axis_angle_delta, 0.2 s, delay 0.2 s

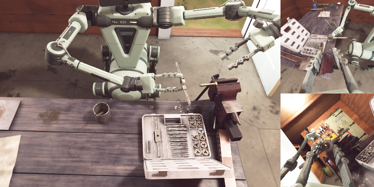R 543 253 168, 23 91 35, 60 15 -79, 41. L 517 438 273, 24 -75 -61, -92 -38 11, 40. Camera 1199 111 903, -63 -1 -78, -3 100 0

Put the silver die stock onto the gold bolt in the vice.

right position: 0.2 2.4 -0.4; rotation: -0.25 0.94 0.21 2.7; gripper: 3.1
left position: 0.2 2.2 -0.1; rotation: 0.73 -0.68 -0.08 7.6
